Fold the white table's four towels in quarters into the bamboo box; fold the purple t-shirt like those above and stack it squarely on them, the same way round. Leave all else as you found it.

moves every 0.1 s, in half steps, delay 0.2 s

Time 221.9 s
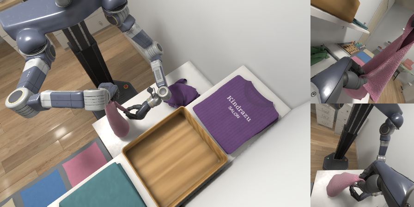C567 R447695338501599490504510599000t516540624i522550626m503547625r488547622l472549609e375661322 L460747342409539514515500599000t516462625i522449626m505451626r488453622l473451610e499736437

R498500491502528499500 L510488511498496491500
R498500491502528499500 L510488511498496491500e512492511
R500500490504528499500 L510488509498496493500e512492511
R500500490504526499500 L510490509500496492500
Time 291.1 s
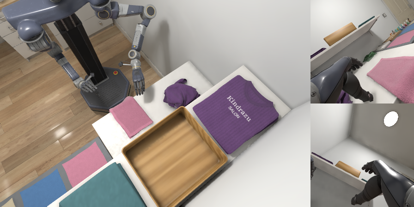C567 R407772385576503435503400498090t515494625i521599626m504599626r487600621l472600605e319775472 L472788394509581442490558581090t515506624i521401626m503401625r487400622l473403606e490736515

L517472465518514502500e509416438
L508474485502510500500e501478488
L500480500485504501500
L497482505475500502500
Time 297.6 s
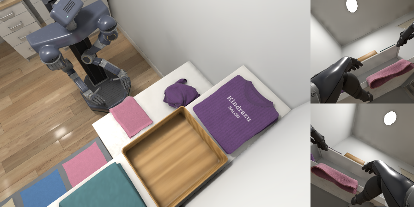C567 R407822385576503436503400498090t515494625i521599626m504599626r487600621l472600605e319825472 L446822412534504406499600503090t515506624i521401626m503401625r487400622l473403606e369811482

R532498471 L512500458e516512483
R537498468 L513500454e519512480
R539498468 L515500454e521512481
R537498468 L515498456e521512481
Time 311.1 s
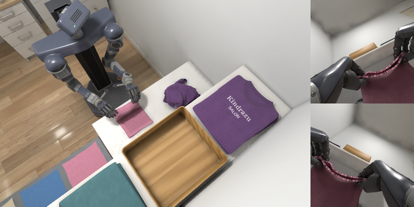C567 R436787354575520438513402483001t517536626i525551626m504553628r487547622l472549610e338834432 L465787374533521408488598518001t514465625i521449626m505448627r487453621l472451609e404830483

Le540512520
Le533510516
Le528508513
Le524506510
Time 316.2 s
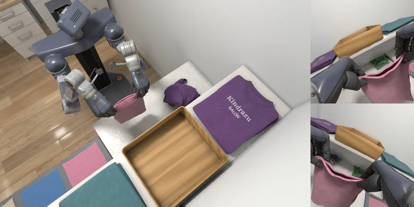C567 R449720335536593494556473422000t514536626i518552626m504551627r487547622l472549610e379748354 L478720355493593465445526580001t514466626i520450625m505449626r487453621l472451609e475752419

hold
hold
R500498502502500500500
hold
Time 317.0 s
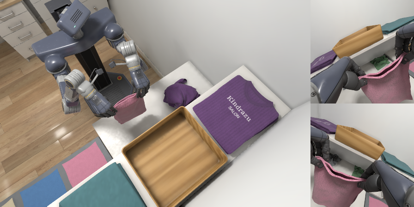C567 R449720335535593495556474421000t514536626i518552626m504551627r487547622l472549610e380748354 L478720355493593465445526580001t514466626i520450625m505449626r487453621l472451609e475752419

R500490502e498494500 L500492502e502494500
R499484504e498486500 L497484503e502486500
R497478503e500482500 L497478503e502480500
R498472501e500476500 L499472504e500474500
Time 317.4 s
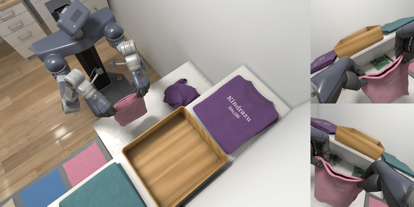C567 R449718335536593495556474421000t514536626i518552626m504551627r487547622l472549610e379746354 L478718355493593465445526580001t514466626i520450625m505449626r487453621l472451609e475750419

R500466502e500468500 L500466502e500468500
R500460502e500464500 L498460501e500462500
R497454503e502458500 L498454501e500456500
R497450503e502454500 L500450502e498452500
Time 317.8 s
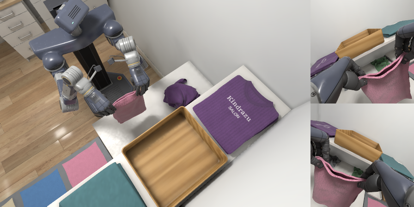C567 R449711335535593495556474421000t514536626i518552626m504551627r487547622l472549610e379738354 L478711355493593465445526580001t514466626i520450625m505449626r487453621l472451609e475742419

R500444502e501448502 L500446502e498448500
R500448502e501452502 L499448504e500452500
R499454504e500458500 L499454504e500456500
R500456502e500458500 L500454502e500458500
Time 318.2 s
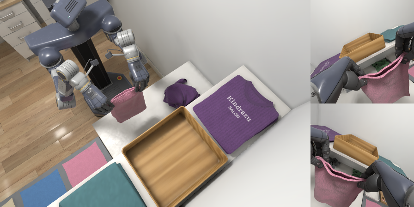C567 R449699335535593495556474421000t514536626i518552626m504551627r487547622l472549610e380727354 L478699355493593465445526580001t514466626i520450625m505449626r487453621l472451609e475731419

R500456502e500458500 L498456501e500458500
R498456501e500460500 L498456501e500460500
R497456503e500460500 L499456504e500460500
R499456504e500460500 L499456504e500458500
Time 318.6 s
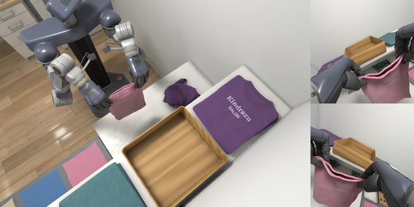C567 R449691335535593495556474421000t514536626i518552626m504551627r487547622l472549610e380720354 L478691355493593465445526580001t514466626i520450625m505449626r487453621l472451609e474724419

R500458502e500462500 L500458502e502460500
R500458502e500460500 L500458502e502460500
R498456501e500458500 L498456501e500458500
R497456503e500460500 L497456503e500458500
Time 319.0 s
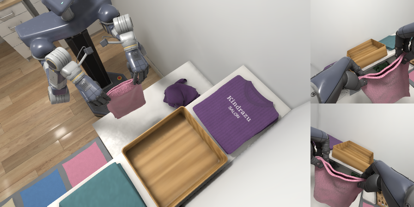C567 R449680335535593495556474421000t514536626i518552626m504551627r487547622l472549610e380708354 L478680355493593465445526580001t514466626i520450625m505449626r487453621l472451609e475712419

R497458503e500462500 L497458503e500462500
R500460502e500464500 L499460504e500464500
R500458502e500460500 L500458502e500460500
R499458504e500460500 L500458502e500460500
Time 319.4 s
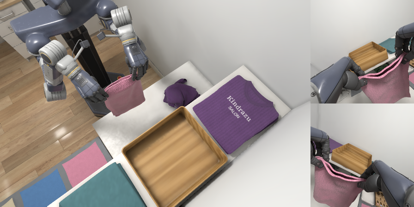C567 R449672335535593495556474421000t514536626i518552626m504551627r487547622l472549610e380701354 L478672355493593465445526580001t514466626i520450625m505449626r487453621l472451609e475705419

R497460503e500462500 L499460504e500462500
R498460501e500464500 L497460503e500464500
R500456502e502460500 L498456501e500458500
R499454504e502458500 L498454501e500456500
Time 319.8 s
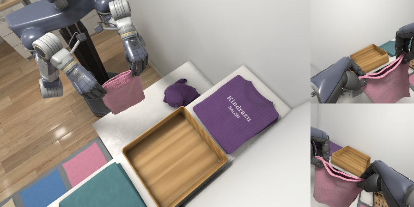C567 R449662335535593495556474421000t514536626i518552626m504551627r487547622l472549610e380690354 L478662355493593465445526580001t514466626i520450625m505449626r487453621l472451609e475694419

R499454504e500458500 L499454504e500456500
R497456503e500458500 L499456504e500458500
R498460501e500462500 L499460504e500462500
R500462502e500464500 L500462502e500464500
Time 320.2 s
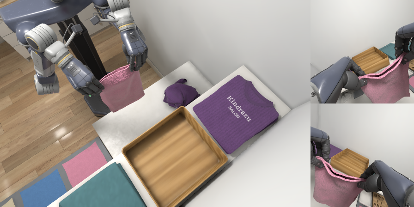C567 R449652335535593495556474421000t514536626i518552626m504551627r487547622l472549610e380680354 L478652355493593465445526580001t514466626i520450625m505449626r487453621l472451609e474684419

R500460502e500464500 L500460502e500462500
R497458503e500462500 L497458503e500462500
R497460503e500462500 L497460503e502462500
R499462504e500464500 L497462503e502464500
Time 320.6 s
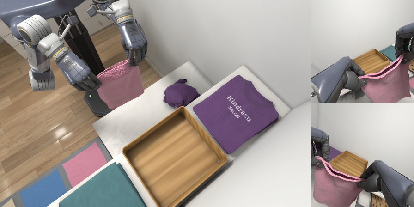C567 R449644335535593495556474421000t514536626i518552626m504551627r487547622l472549610e380671354 L478644355493593465445526580001t514466626i520450625m505449626r487453621l472451609e474675419

R499460504e502462500 L499460504e500462500
R500458502e502462500 L500458502e500460500
R498454501e500458500 L500456502e500458500
R497454503e500458500 L499456504e500458500
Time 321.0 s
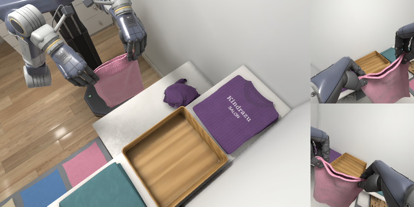C567 R449635335535593495556474421000t514536626i518552626m504551627r487547622l472549610e380663354 L478635355493593465445526580001t514466626i520450625m505449626r487453621l472451609e475667419

R497456503e500458500 L497456503e500458500
R499460504e500462500 L497458503e500460500
R499464504e500466498 L499464504e500466500
R500470502e499472498 L500470502e502472499
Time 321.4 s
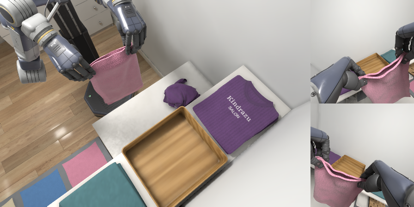C567 R449625335535593495556474421000t514536626i518552626m504551627r487547622l472549610e380653354 L478625355493593465445526580001t514466626i520450625m505449626r487453621l472451609e475657419

R498478501e499480498 L500478502e502480500
R498484501e500486500 L499484504e502486500
R497488503 L497490503
R499492504
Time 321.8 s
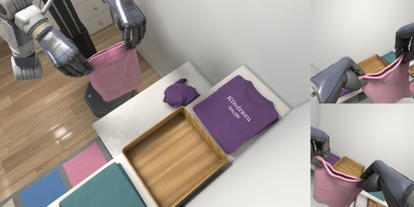C567 R449621335535593495556474421000t514536626i518552626m504551627r487547622l472549610e379648354 L478621355493593465445526580001t514466626i520450625m505449626r487453621l472451609e475652419

hold
L499496504
hold
hold
hold
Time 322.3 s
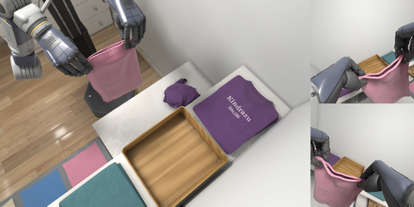C567 R449620335535593495556474421000t514536626i518552626m504551627r487547622l472549610e379648354 L478620355493593465445526580001t514466626i520450625m505449626r487453621l472451609e475652419

hold
B503500500
B508501500
B515501500
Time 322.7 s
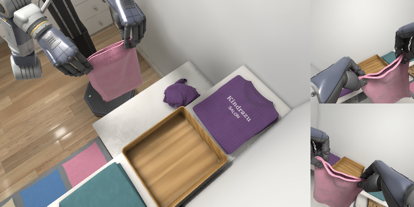C567 R449620335535593495556474421000t514536626i518552626m504551627r487547622l472549610e379648354 L478620355493593465445526580001t514466626i520450625m505449626r487453621l472451609e475652419

B523502500
B530503500
B535503499
B539503499
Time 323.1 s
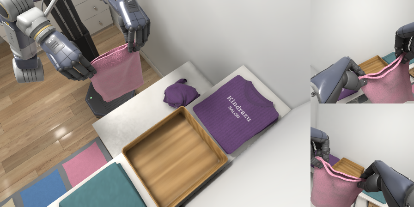C567 R455620328536593495556474421000t514536626i518552626m504551627r487547622l472549610e386648346 L484620348493593465445526580001t514466626i520450625m505449626r487453621l472451609e481652412

R497498505 B543504500
B546505500
B548504499
B548504499
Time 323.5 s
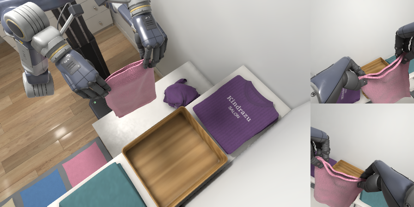C567 R466620314535593495556474421000t514536626i518552626m504551627r487547622l472549610e395648336 L495620335493593465446526580001t514466626i520450625m505449626r487453621l472451609e490652401

B548504500
B547505500
B544504499
B540504499
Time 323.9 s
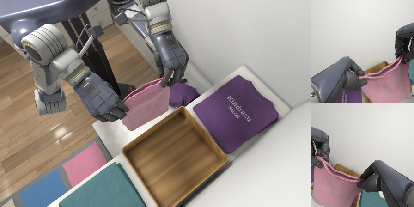C567 R481620296535593495556474421000t514536626i518552626m504551627r487547622l472549610e412648315 L511620316493593465446526580001t514466626i520450625m505449626r487453621l472451609e507652380

B536503500
B531503500
B525502500
B518502499
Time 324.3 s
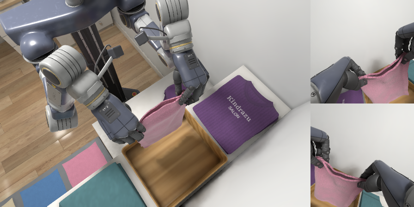C567 R492620283535593495556474421000t514536626i518552626m504551627r487547622l472549610e422648303 L521620303493593465446526580001t514466626i520450625m505449626r487453621l472451609e518652368

B510501500
hold
hold
hold
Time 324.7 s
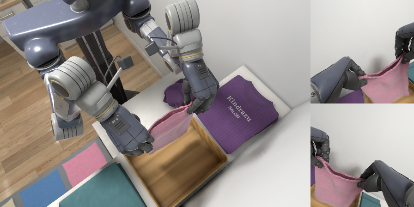C567 R495620279535593495556474421000t514536626i518552626m504551627r487547622l472549610e425648299 L525620299493593465446526580001t514466626i520450625m505449626r487453621l472451609e521652364

hold
hold
hold
hold
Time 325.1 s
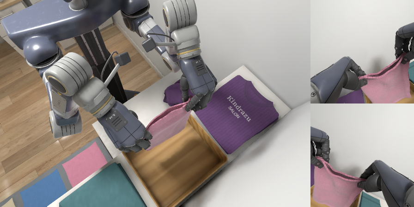C567 R494620280536593494556474421000t514536626i518552626m504551627r487547622l472549610e425648299 L524620300493593465446526580001t514466626i520450625m505449626r487453621l472451609e521652364

hold
hold
hold
R497498503
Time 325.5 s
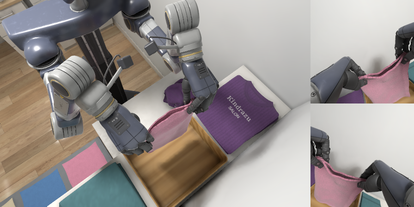C567 R495620279535593495556474421000t514536626i518552626m504551627r487547622l472549610e425648299 L524620299493593465446526580001t514466626i520450625m505449626r487453621l472451609e521652364

L500500502
hold
hold
hold
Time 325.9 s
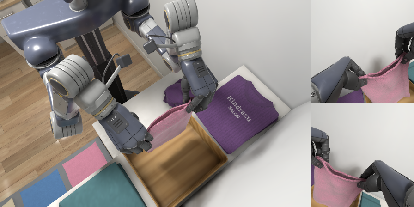C567 R495620279535593495556474421000t514536626i518552626m504551627r487547622l472549610e425648299 L524620300493593465446526580001t514466626i520450625m505449626r487453621l472451609e521652364

hold
hold
hold
hold
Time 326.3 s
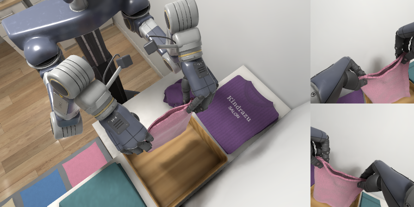C567 R495620279535593495556474421000t514536626i518552626m504551627r487547622l472549610e425648299 L524620300493593465446526580001t514466626i520450625m505449626r487453621l472451609e521652364

hold
hold
hold
hold
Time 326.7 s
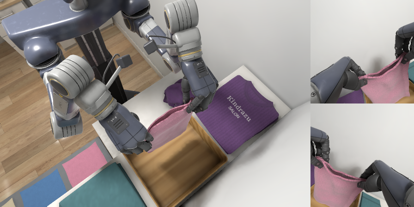C567 R495620279535593495556474421000t514536626i518552626m504551627r487547622l472549610e425648299 L524620300493593465446526580001t514466626i520450625m505449626r487453621l472451609e521652364

hold
hold
hold
hold
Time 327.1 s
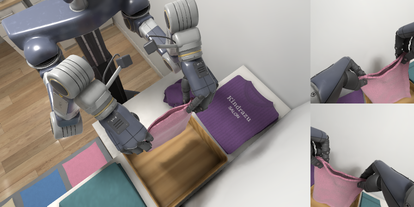C567 R495620279535593495556474421000t514536626i518552626m504551627r487547622l472549610e425648299 L524620300493593465446526580001t514466626i520450625m505449626r487453621l472451609e521652364

hold
hold
hold
hold
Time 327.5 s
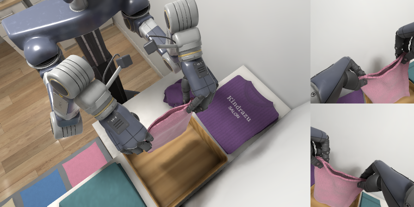C567 R495620279535593495556474421000t514536626i518552626m504551627r487547622l472549610e425648299 L524620300493593465446526580001t514466626i520450625m505449626r487453621l472451609e521652364

hold
hold
hold
hold
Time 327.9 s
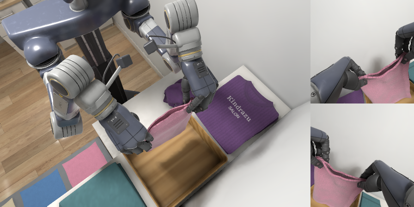C567 R495620279535593495556474421000t514536626i518552626m504551627r487547622l472549610e425648299 L524620300493593465446526580001t514466626i520450625m505449626r487453621l472451609e521652364

hold
hold
hold
hold
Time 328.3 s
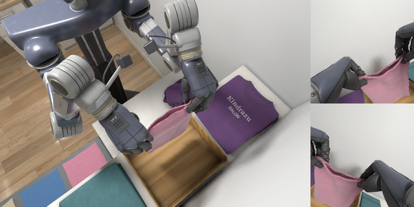C567 R495620279535593495556474421000t514536626i518552626m504551627r487547622l472549610e425648299 L524620300493593465446526580001t514466626i520450625m505449626r487453621l472451609e521652364

hold
hold
hold
hold
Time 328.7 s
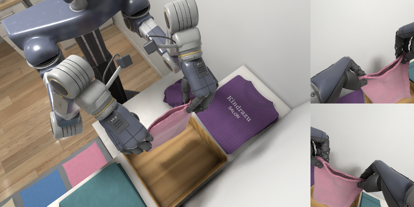C567 R495620279535593495556474421000t514536626i518552626m504551627r487547622l472549610e425648299 L524620300493593465446526580001t514466626i520450625m505449626r487453621l472451609e521652364

hold
R499506504 L500504502
R499512504 L500512502
R498524501 L500524502
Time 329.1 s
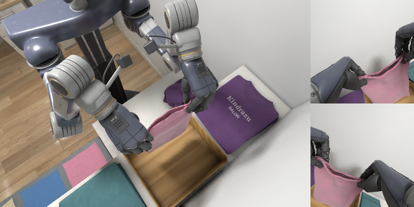C567 R495621279535593495556474421000t514536626i518552626m504551627r487547622l472549610e425648299 L524621300493593465446526580001t514466626i520450625m505449626r487453621l472451609e521652364

R498536500 L500536502
R500544500 L500544500502500500500
R502546500502500500500 L500546500
R502546499 L500546500
